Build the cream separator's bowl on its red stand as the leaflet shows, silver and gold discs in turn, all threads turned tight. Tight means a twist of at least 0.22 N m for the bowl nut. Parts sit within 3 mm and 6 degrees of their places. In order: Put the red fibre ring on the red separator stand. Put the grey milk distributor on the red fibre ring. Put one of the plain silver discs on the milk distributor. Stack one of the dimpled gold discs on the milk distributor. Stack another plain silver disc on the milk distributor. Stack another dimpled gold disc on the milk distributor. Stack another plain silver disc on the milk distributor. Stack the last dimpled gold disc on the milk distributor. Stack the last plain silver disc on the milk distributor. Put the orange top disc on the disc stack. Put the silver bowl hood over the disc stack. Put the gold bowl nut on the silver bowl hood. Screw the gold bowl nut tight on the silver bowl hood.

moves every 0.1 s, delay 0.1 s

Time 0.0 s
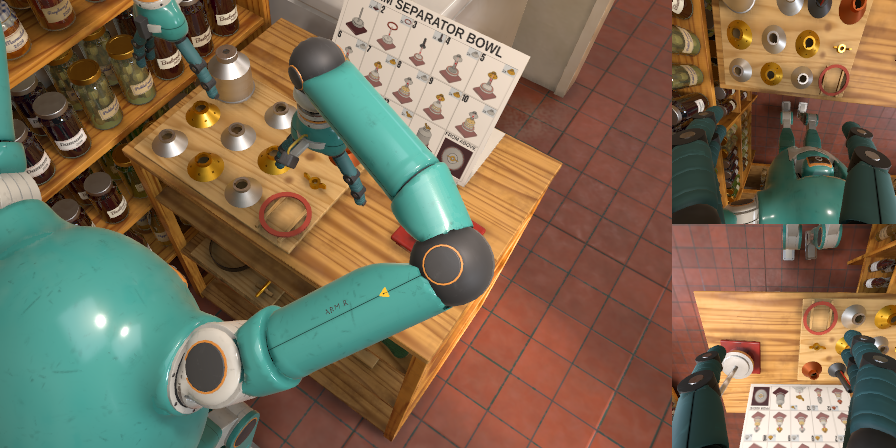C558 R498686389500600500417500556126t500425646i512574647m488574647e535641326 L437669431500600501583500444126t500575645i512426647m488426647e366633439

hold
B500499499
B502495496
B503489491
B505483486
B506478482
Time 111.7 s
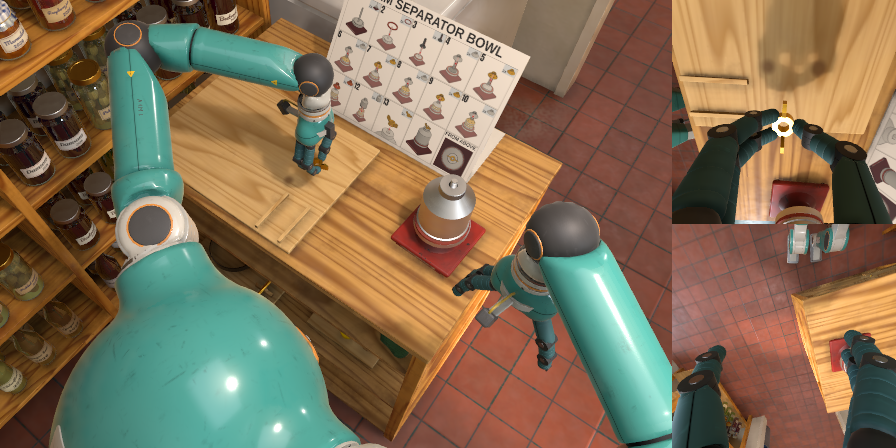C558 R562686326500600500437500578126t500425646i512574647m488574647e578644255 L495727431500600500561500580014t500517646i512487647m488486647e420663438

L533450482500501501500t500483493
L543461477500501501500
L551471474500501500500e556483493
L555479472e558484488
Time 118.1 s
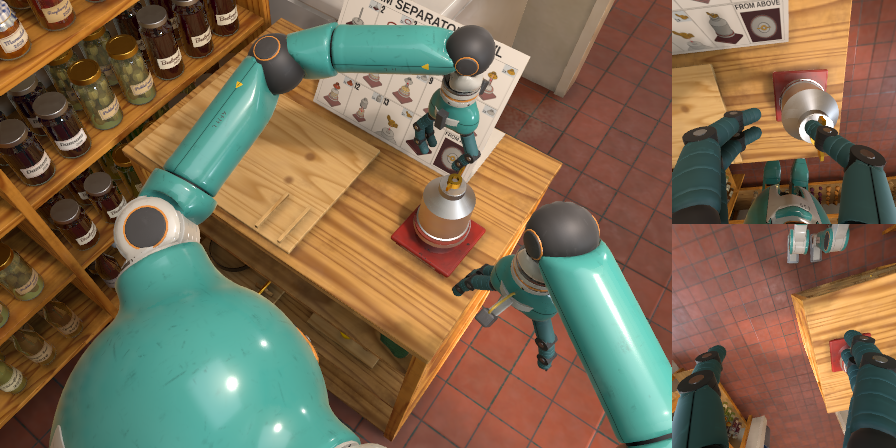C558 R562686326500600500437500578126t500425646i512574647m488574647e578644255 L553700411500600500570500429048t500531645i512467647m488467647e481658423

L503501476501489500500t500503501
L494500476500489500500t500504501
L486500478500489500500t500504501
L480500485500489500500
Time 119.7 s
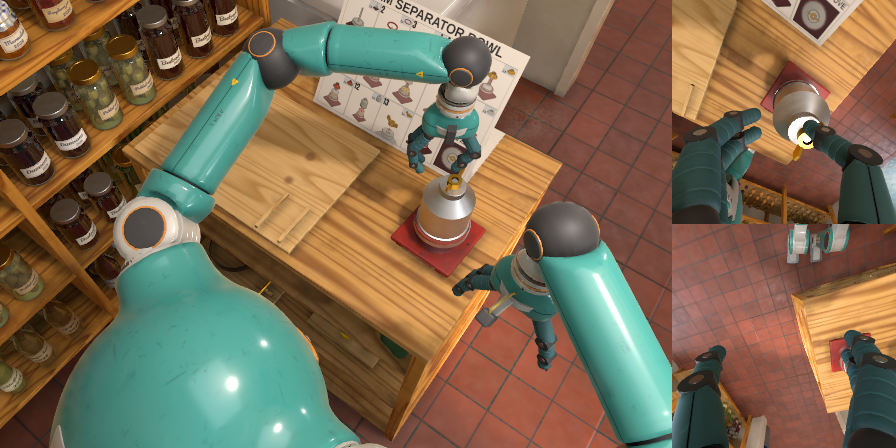C558 R562686326500600500437500578126t500425646i512574647m488574647e578644255 L551701406500600500599500487046t500530645i512467647m488467647e479656423

L504500475500489500500t500505501
L494500475500489500500t500504501
L486500479500489500500t500503501
L481500486500489500500
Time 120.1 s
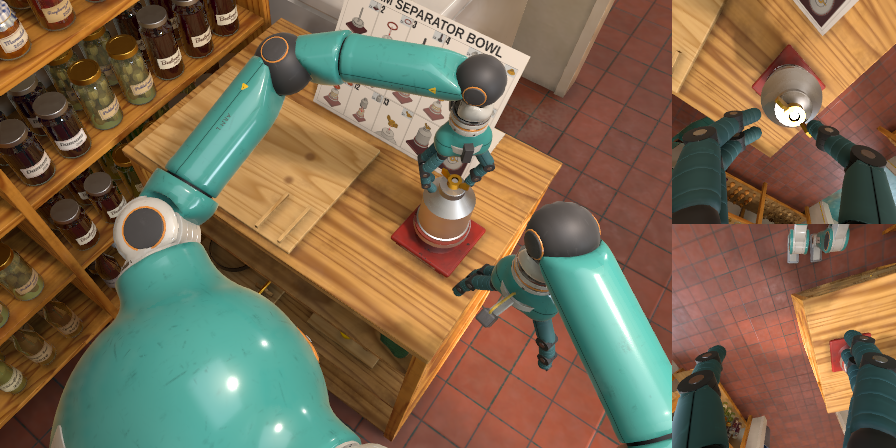C558 R562686326500600500437500578126t500425646i512574647m488574647e578644255 L553701396500600500600500504051t500535646i512467647m488467647e483654420

L479500494500490500500t500499500
L480500502500490500500
L483500510500489501500t500497499
L489500516500489501500t500496499
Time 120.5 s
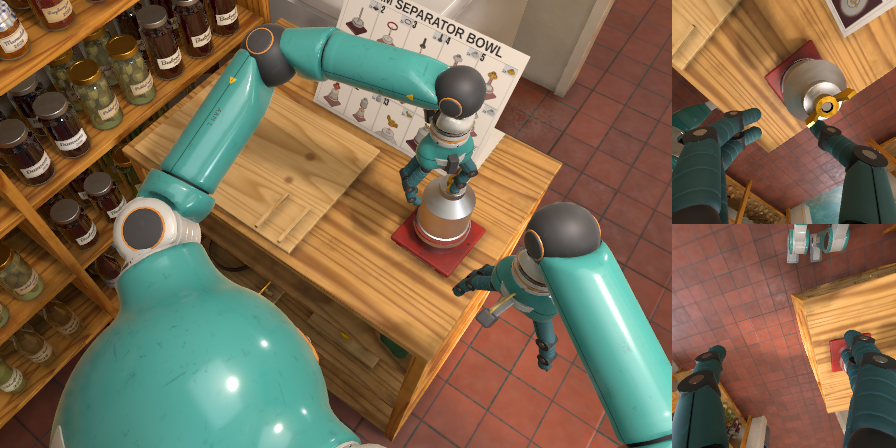C558 R562686326500600500437500578126t500425646i512574647m488574647e578644255 L545701393501600500598499520054t500538646i512467647m488467647e477653423

L498501520500489500500t500495499
L507501519500488500500
L515501515500488500500
L520500507500489500500
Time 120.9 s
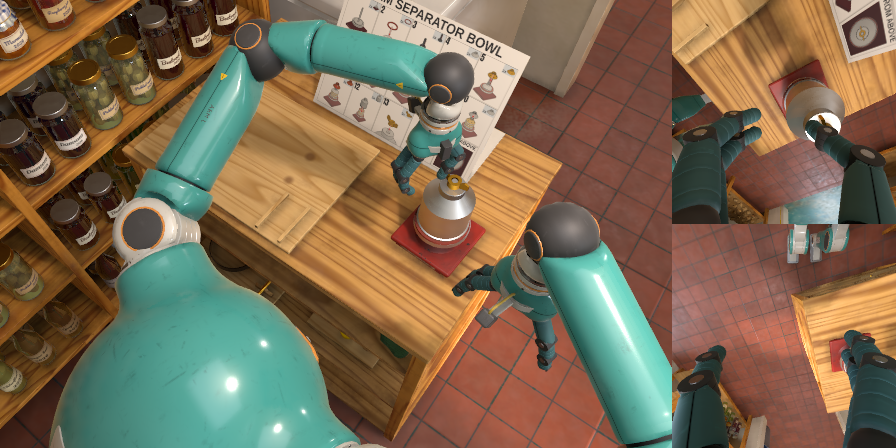C558 R562686326500600500437500578126t500425646i512574647m488574647e578644255 L543701400500600500593500536048t500532645i512467647m488467647e474653426

L523501499500489500500t500502501e518497486
L523501491500489500500t500503501
L520500483500489500500t500504501
L512500478500490500500t500504501
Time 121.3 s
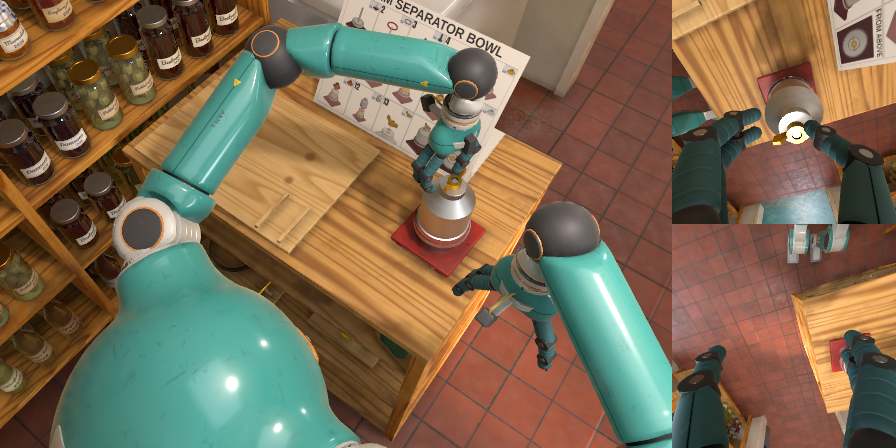C558 R562686326500600500437501578126t500425646i512574647m488574647e578644255 L552701400500600500586500551047t500531645i512467647m488467647e481653421

L504500475500490500500t500503500
L495500476500489500500
L488500480500489500500
L483500488500489500500
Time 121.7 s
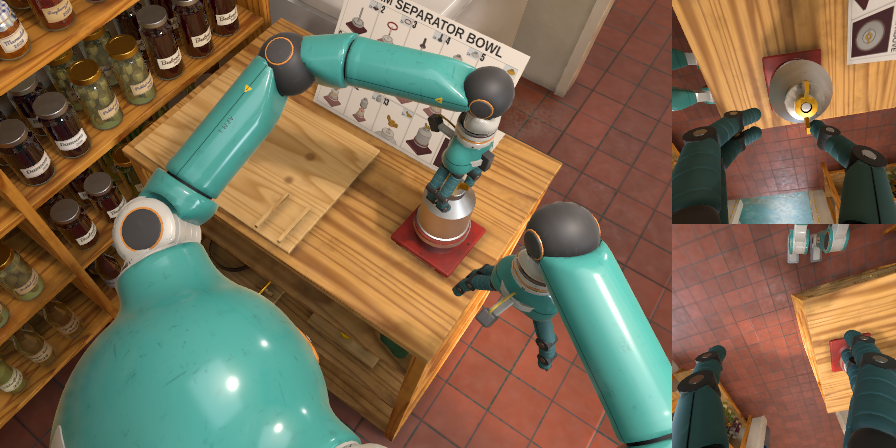C558 R562686326500600500437500578126t500425646i512574647m488574647e578644255 L555701391500600500576500564053t500537646i512467647m488467647e485651416

L480500496500489500500t500497500
L482500504500489500500t500496500
L486500512500489500500t500495499
L492500518500489500500
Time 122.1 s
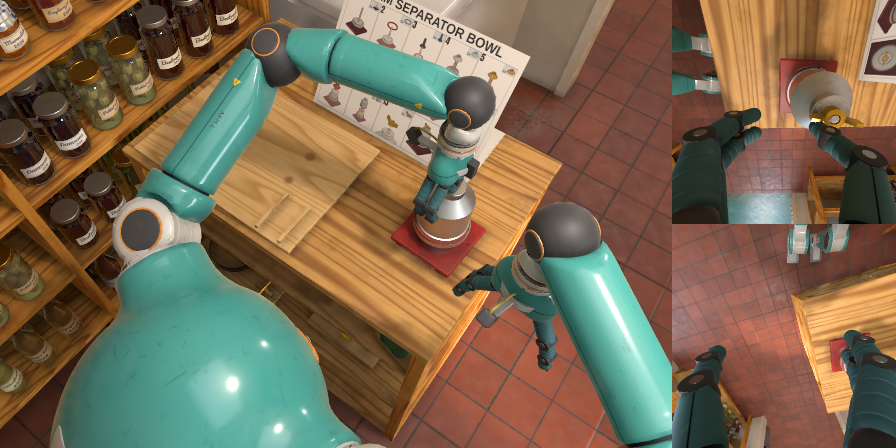C558 R562686326500600500437500578126t500425646i512574647m488574647e578644255 L548701388500600500565500576052t500536646i512467647m488467647e480649420

L500501521500489500500
L510501520500489501500
L518501515500489501500t500502501
L523501507500489500500
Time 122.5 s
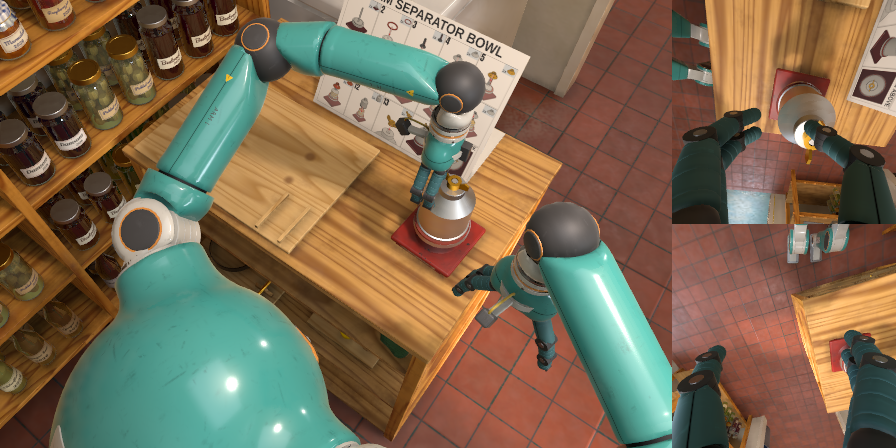C558 R562686326500600500437500578126t500425646i512574647m488574647e578644255 L547701396500600500552500586047t500531645i512467647m488467647e477650422

L524501500500489500500t500504501
L522500493500490500500
L517500488500492499500t500503501
L509500494500494499500
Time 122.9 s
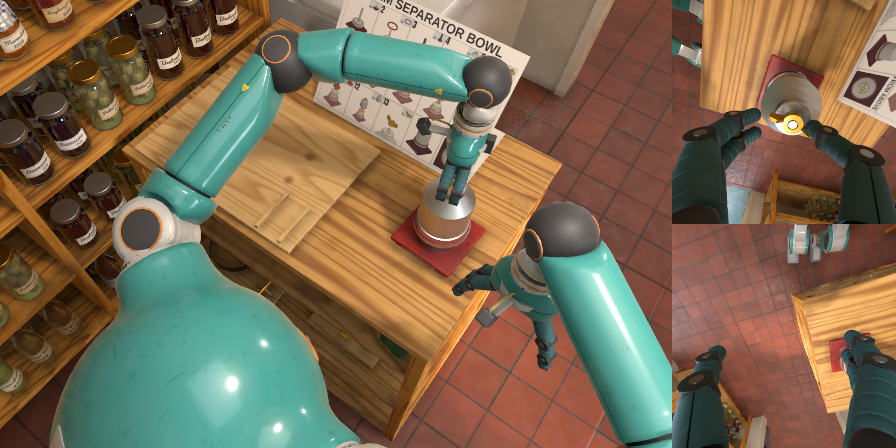C558 R562686326500600500437501578126t500425646i512574647m488574647e578644255 L556701397499600500537500593050t500534646i512467647m488467647e485651416

L500501508
L496501515t500499500
Lt500499499
L499500502
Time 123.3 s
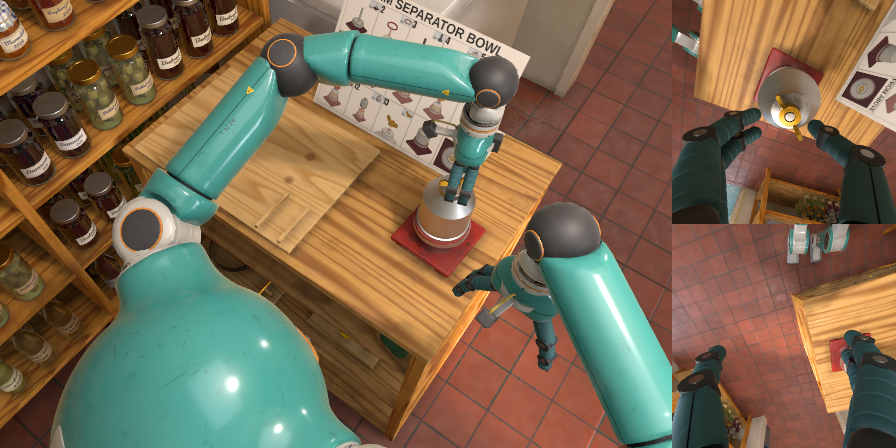C558 R562686326500600500437500578126t500425646i512574647m488574647e578644255 L558702399500600500532500595051t500535646i512467647m488467647e485651416

hold
hold
Lt500492500i500505500m500505500
Lt500490500
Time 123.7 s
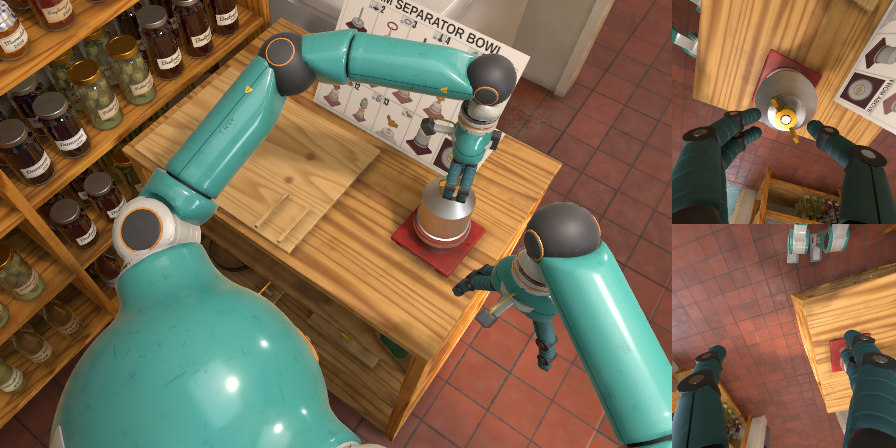C558 R562686326500600500437500578126t500425646i512574647m488574647e578644255 L558702399500600500532500595050t500534645i512467647m488467647e485651416

Lt500495500i500505500m500505500
Lt500495500i500505500m500505500
Li500505500m500505500
Lt500499500i500501500m500501500
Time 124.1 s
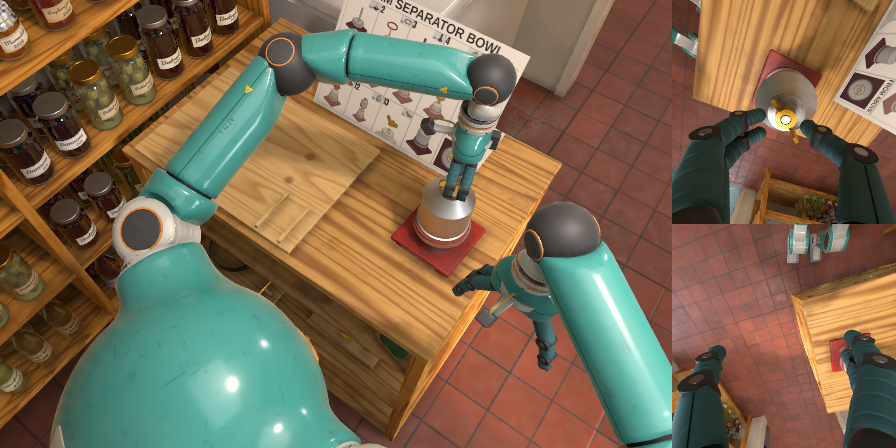C558 R562686326500600500437500578126t500425646i512574647m488574647e578644255 L558702399500600500532500595036t500526645i512473647m488473647e485651416

Lt500495499i500504499m500504499
Lt500499500i500502500m500502500
L500500500500508500500t500494499i500505499m500505499
L500500499500523500500t500489497i500509498m500509498
L500500499500534500500t500502500i500500501m500500501
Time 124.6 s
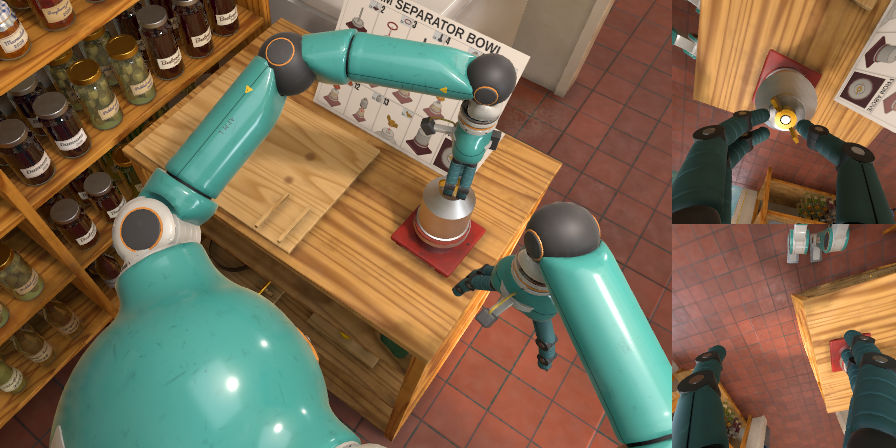C558 R562686326500600500437500578126t500425646i512574647m488574647e578644255 L558702399500600500536500593028t500522645i512477646m488477646e485652416

L499500499500537500500t500505501i500498501m500498501
L499500498500538500500t500507502e500502501
L499500498500538500500t500505501i500498500
L498500498500538500500
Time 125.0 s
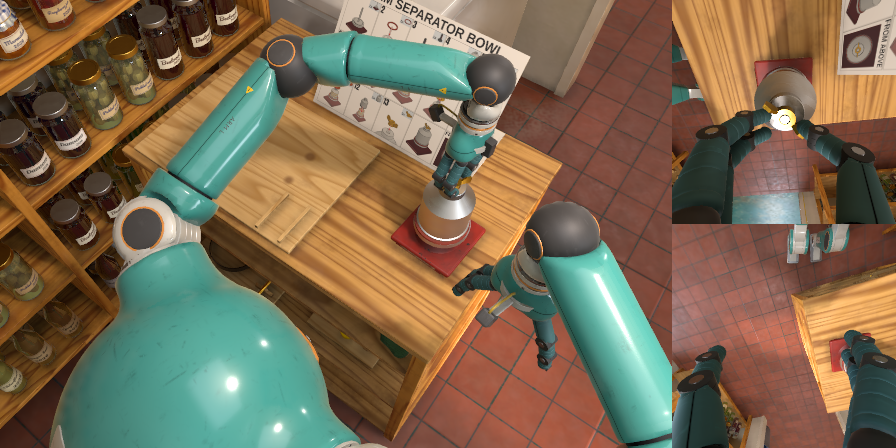C558 R562686326500600500437500578126t500425646i512574647m488574647e578644255 L557702399500600500578500562029t500524645i512478647m488478647e485653417

L498500499500538500500
L498500500500538500500
L498500500500537499500t500499500
L498500500500537499500t500498500
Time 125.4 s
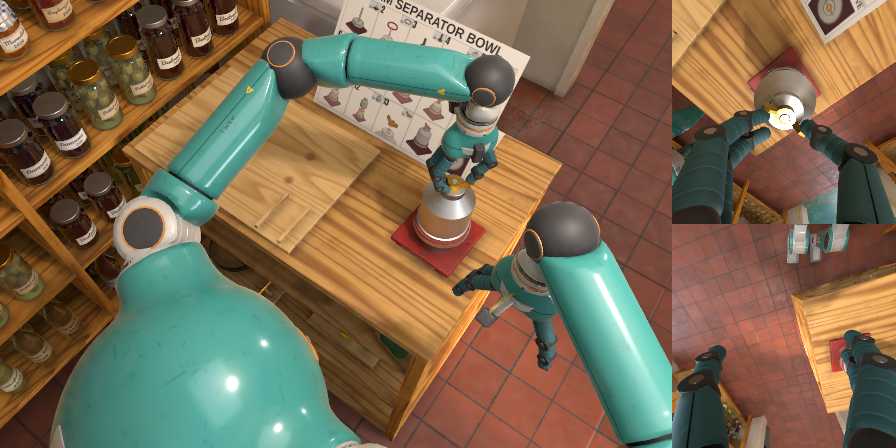C558 R562686326500600500437500578126t500425646i512574647m488574647e578644255 L557702398500600500599500511033t500527646i512477647m488478647e485655418

L498500500500537500500
L498500500500538500500t500497500
L498500501500538500500e498501502
L498500501500534500500
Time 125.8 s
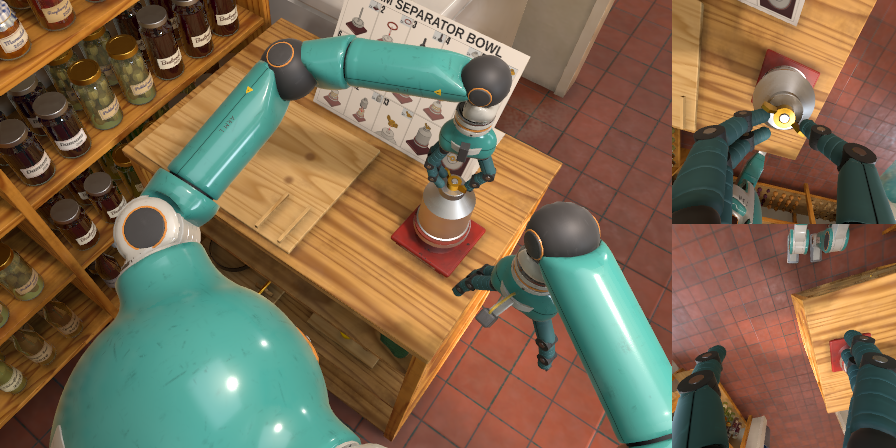C558 R562686326500600500437500578126t500425646i512574647m488574647e578644255 L556702398500600500590500457032t500526646i512477647m488478647e485657420

L499500501500527500500t500497499
L499500501500523500500
L499500501500522500500
L499500501500521500500
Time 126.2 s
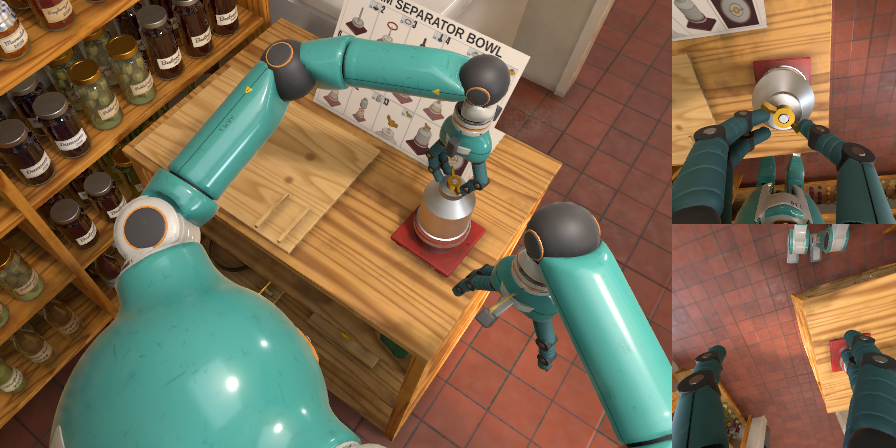C558 R562686326500600500437500578126t500425646i512574647m488574647e578644255 L555702399500600500564500423030t500524646i512477647m488478647e485658420

L499500501500521500500
L499500501500521500500
L499500502500521500500
L500500502500521500500
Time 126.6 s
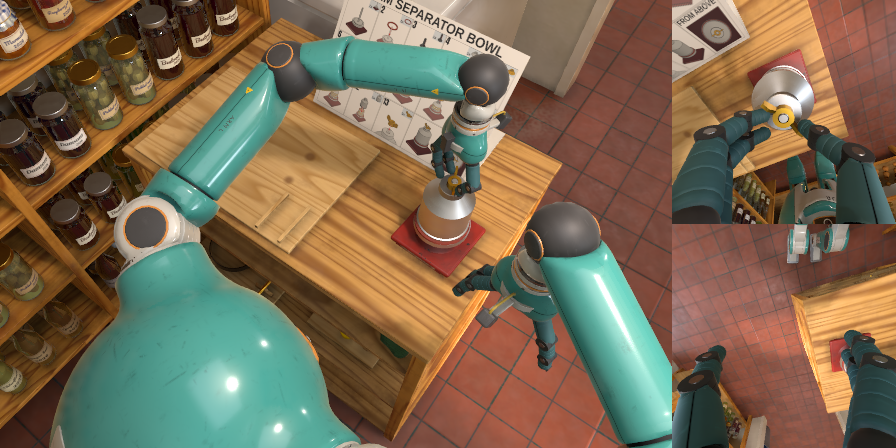C558 R562686326500600500437500578126t500425646i512574647m488574647e578644255 L555702399500600500537500407030t500524646i512477647m488478647e485659421

L500500501500521500500
L500500501500521500500
L500500501500521500500
L500500501500521500500
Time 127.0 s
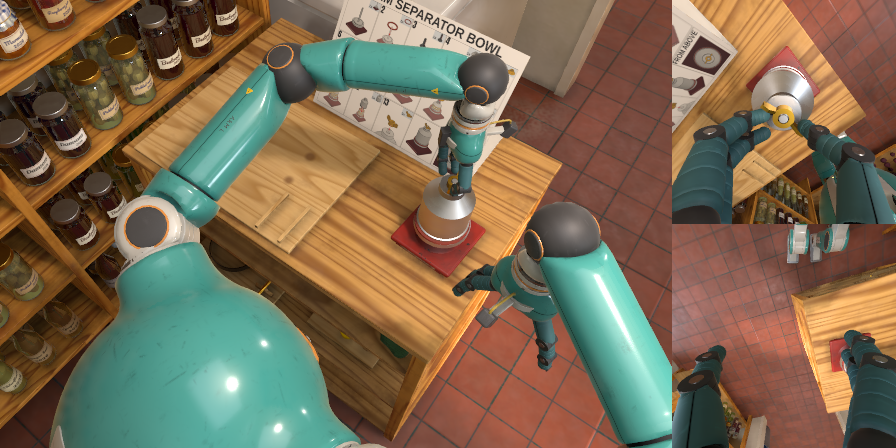C558 R562686326500600500437500578126t500425646i512574647m488574647e578644255 L555702400500600500506500400030t500524645i512477647m488478647e485660421

L500500501500521500500
L500500502500525500500i500501500
L500500502500531500500
L501500502500536500500
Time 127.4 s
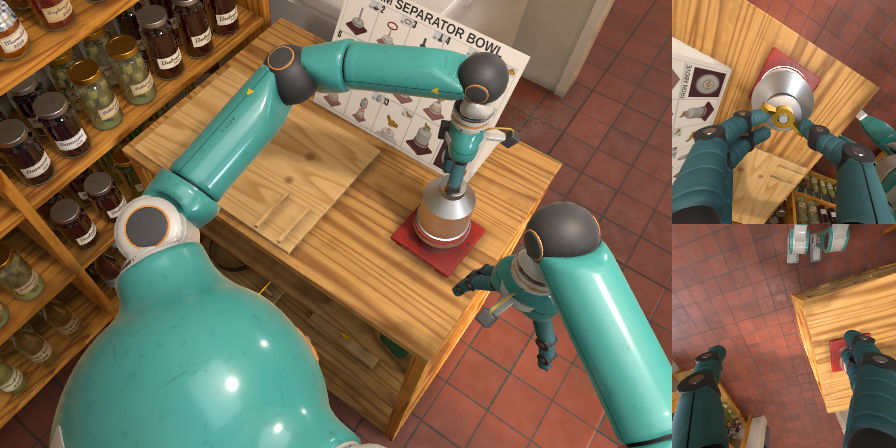C558 R562686326500600500437500578126t500425646i512574647m488574647e578644255 L555702400500600500473500404030t500524645i512476647m488478647e485662421

L501500502500537500500e502500499
L501500502500538500500i500502500
L501500502500538500500
L501500501500533500500
